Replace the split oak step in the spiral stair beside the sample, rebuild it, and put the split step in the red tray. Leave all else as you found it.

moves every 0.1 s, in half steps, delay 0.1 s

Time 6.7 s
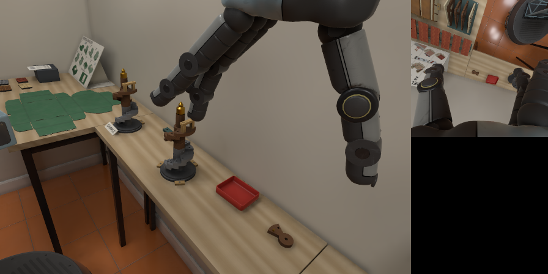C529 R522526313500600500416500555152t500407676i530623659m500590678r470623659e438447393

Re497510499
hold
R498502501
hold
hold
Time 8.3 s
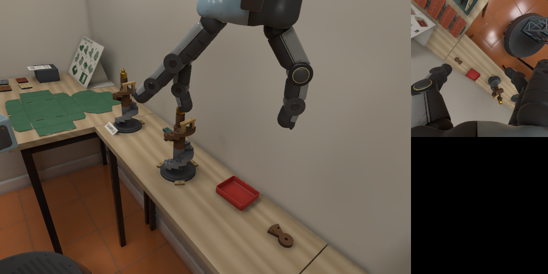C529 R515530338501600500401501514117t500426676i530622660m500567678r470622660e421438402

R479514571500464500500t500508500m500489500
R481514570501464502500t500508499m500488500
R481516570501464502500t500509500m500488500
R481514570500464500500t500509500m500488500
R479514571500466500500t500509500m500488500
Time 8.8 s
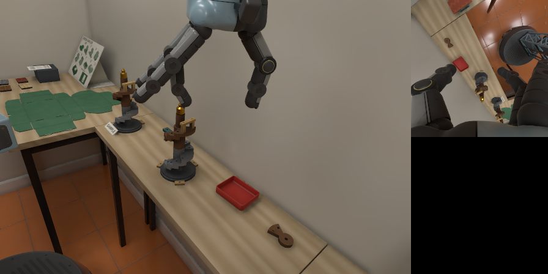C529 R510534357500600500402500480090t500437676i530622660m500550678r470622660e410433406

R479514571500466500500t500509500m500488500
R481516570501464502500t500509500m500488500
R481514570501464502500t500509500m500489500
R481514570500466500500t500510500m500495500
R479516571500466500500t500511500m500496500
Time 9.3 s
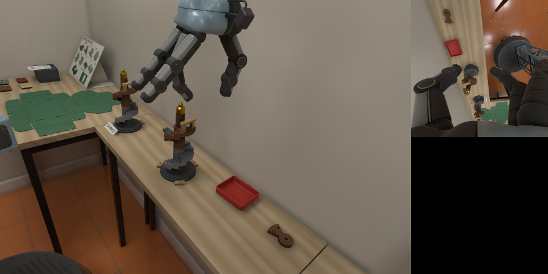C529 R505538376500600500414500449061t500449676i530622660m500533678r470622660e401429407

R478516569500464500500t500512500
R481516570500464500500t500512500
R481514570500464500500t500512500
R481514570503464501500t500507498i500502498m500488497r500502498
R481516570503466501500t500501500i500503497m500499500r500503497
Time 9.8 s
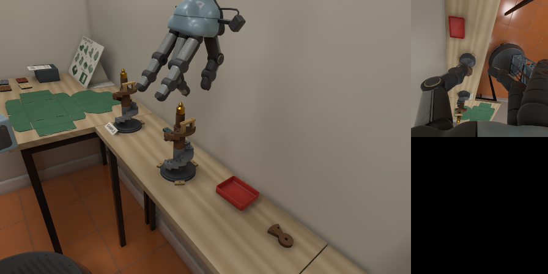C529 R500542395500600499436500423042t500464676i530622660m500529678r470622660e394427408

R480516568500466500500t500502500m500502501
R479518571500464500500t500502500i500505496m500506501r500505496
R480518568500464500500t500503500
R482524567501464502500m500501500
R481528565503466501500i500501499r500501499
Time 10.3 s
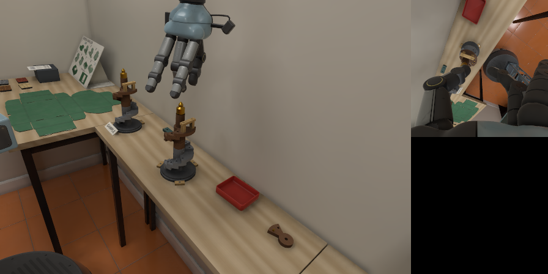C529 R495547414500600499465499406037t500468676i530624658m500528678r470624658e390426410

R483536561502466499500
R486542553502466499500
R491544537500470500500
R494540519500478500500
R497524506502488499500
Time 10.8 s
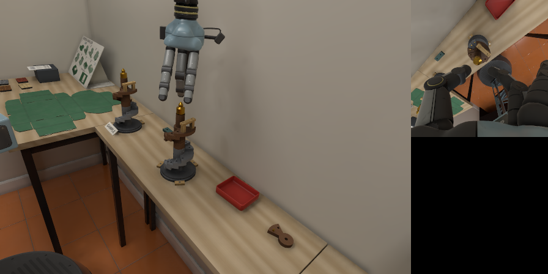C529 R491557429500600499496499400036t500469676i530625657m500529678r470625657e392428415

hold
hold
R500500500500500500500
R500502500
R498512501
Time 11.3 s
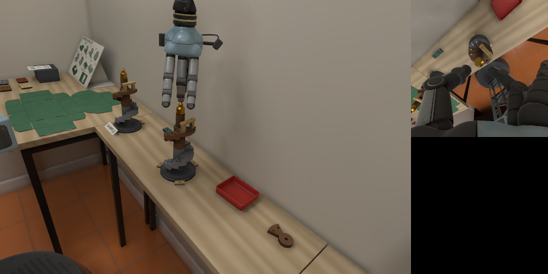C529 R490560430500600500502500400036t500469676i530625657m500529678r470625657e393429415

R496526502
R498536501
R498540501
R500536500
R500532500t500501500m500498500
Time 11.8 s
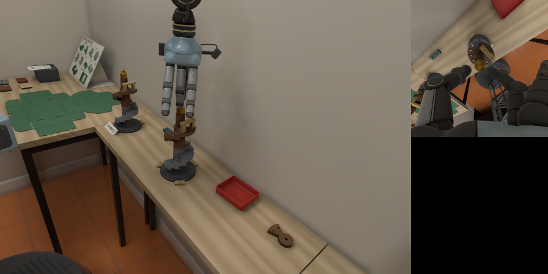C529 R490567430500600500501500400036t500469676i530625657m500529678r470625657e396431418

R500522500t500504500m500495500
R500512500
R499504498t500504500m500495500
Rt500504500m500495500
Rt500504500m500495500
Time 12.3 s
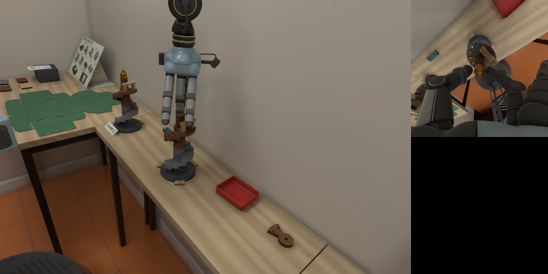C529 R490573430500600500501500400028t500473676i530625657m500524678r470625657e398432420

Rt500504500m500499500
Rt500501501
Rt500508498i500497502m500486495r500497502
Rt500516494i500494505m500472488r500494505
Rt500523489i500493506m500462481r500493506
Ri500492506m500464482r500492506
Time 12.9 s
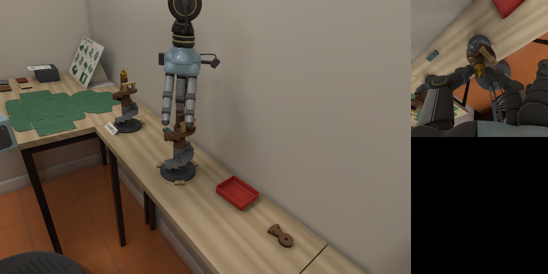C529 R490573430500600500502500400020t500477676i530621660m500520678r470621660e398432420

Rt500523490i500492506m500463482r500492506
Ri500492506r500492506
Ri500492505r500492505
Ri500492505r500492505
R498498501i500492505r500492505
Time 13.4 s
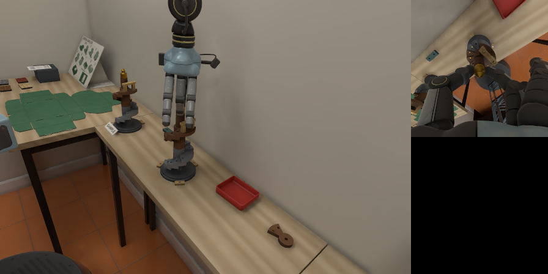C529 R490573430500600500502500400019t500478675i530609669m500520678r470609669e398432420

Ri500492505r500492505
Ri500492505r500492505
hold
hold
R500498500500486500500
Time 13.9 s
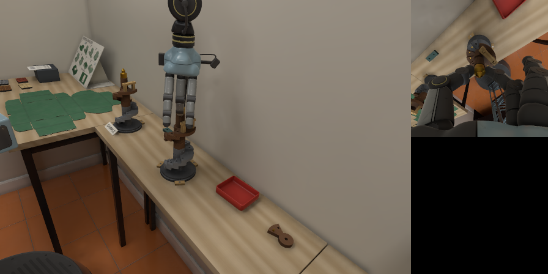C529 R490573430500600500502500400019t500478675i530599675m500520678r470599675e398432420

R500496500500468500500
R500496500503442501500
R501496502503418501500
R501496502502406499500
R501496502500406500500
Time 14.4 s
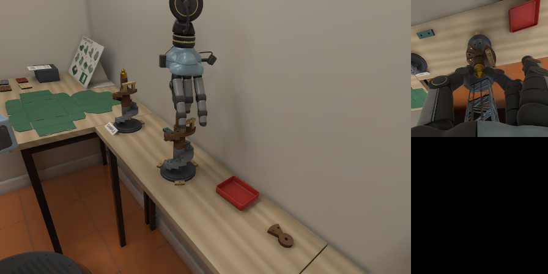C529 R490573430500600500549500413018t500478675i530598676m500519678r470598676e400431416

R501496502500408500500
R501496502502408499500
R501496502503410501500
R501496502501412502500
R501496502500412500500
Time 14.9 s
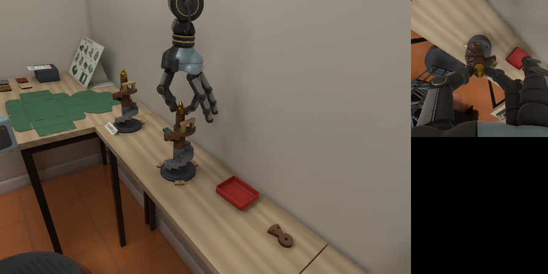C529 R490573430500600500598500481018t500477675i530598676m500519678r470598676e402430408

R499496503500410500500
R501496502500410500500
R501496502501412502500
R499496503501412502500
R499496503500410500500
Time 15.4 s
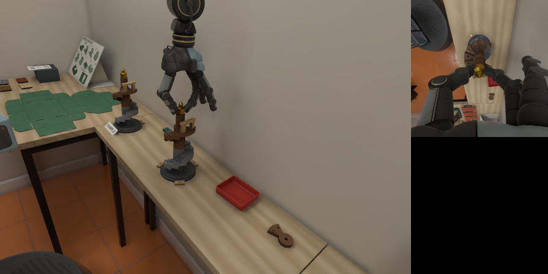C529 R490573430500600500580500561018t500477675i530598676m500519678r470598676e404429402

R498496501500410500500
R498496501500410500500
R500496500501412502500
R500496500500412500500
R500496500498412501500
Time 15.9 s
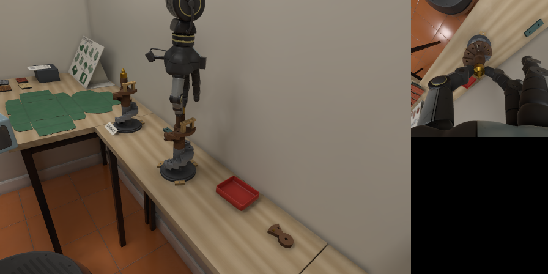C529 R490573430500600500507500600018t500477675i530598676m500519678r470598676e406429396

R500496500498410501500
R500496500500410500500
R500496500500412500500
R500496500500412500500
R500496500500410500500
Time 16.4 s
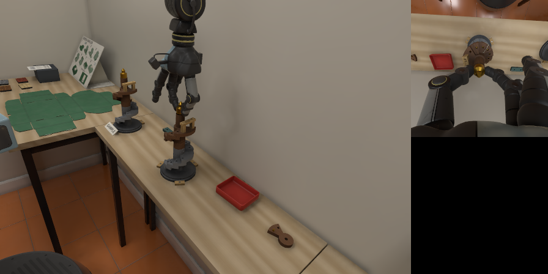C529 R489573430500600500430500572018t500477675i530598676m500519678r470598676e409429390

R500496500500412500500
R500496500500420500500
R500496500499432498500t500520492m500471487
R500496500499454498500t500508497m500488496
R500496500500478500500t500499500m500499500
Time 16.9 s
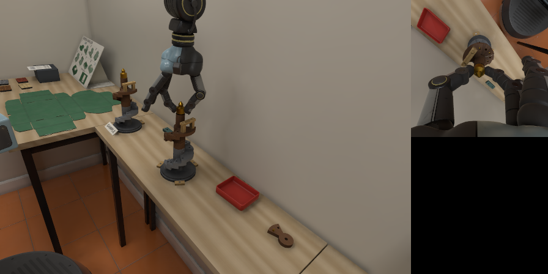C529 R489572430500600500400500507019t500477676i530598676m500519678r470598676e411430385

R500498500500500500500m500500499
R500498500500520500500t500499500m500500499
R500498500500550500500t500499500m500500499
R500500500500578500500t500497500m500501500
R500500500500590500500t500494500i500508496m500505500r500508496
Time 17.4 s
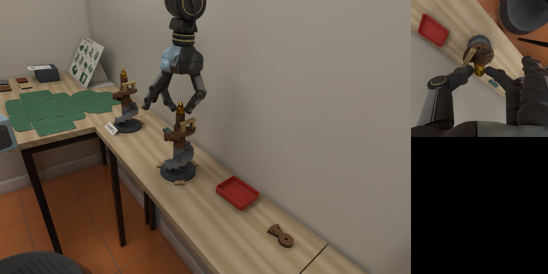C529 R490572430500600500404500527024t500475676i530598676m500522678r470598676e411430385

R500500500500592500500i500515491m500506500r500515491
R500500500499592498500t500497500i500514491m500504500r500514491
R500500500499590498500t500500499i500511492r500511492
R500498500500588500500t500501500i500511491r500511491
R500498500500588500500i500512491r500512491
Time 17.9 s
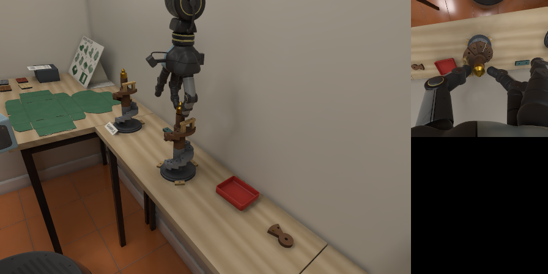C529 R490572430500600500458500591033t500470676i530614666m500527678r470614666e408429391

R500500500500590500500
R500500500500592500500
R500500500500592500500i500502498r500502498
R500500500500590500500
R500500500500590500500
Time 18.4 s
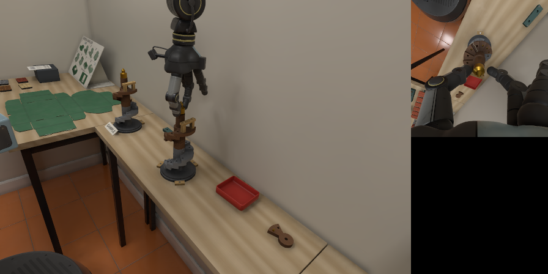C529 R490572430500600500541500591033t500471676i530624658m500527678r470624658e406429397

R500500500500592500500
R500500500500592500500
R500500500500590500500
R500500500500590500500
R500500500500592500500
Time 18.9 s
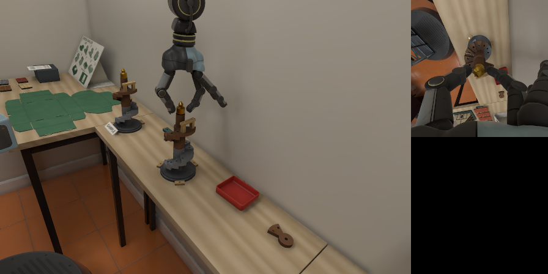C529 R490572430500600500596500528033t500471676i530624657m500527678r470625657e404429403

R498500501500592500500
R497500499500590500500
R499500498500590500500
R500500500498592501500
R498500501498592501500
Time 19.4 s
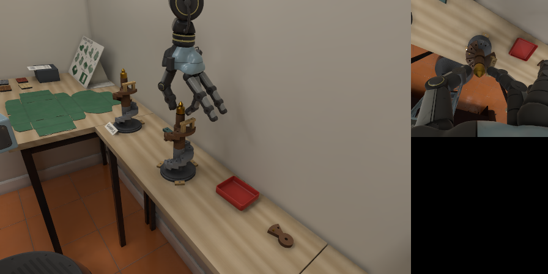C529 R490572430500600501583501444033t500471676i530625657m500527678r470625657e401430410

R498500501499590498500
R500500500499590498500
R500500500500592500500
R500502500500592500500
R498500501500590500500
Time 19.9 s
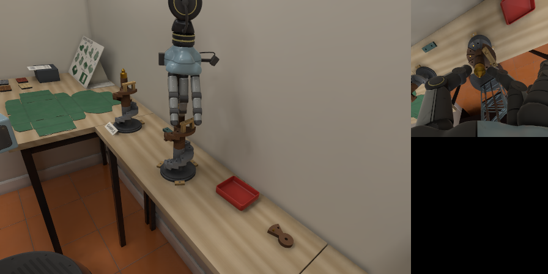C529 R490572430500600500511500401033t500471676i530625657m500527678r470625657e399432418

R498500501500590500500t500502500m500498500
R498500501498590501500t500505500m500494500
R500502500498582501500
R500500500500550500500t500505500m500494500
Rt500505500m500494500
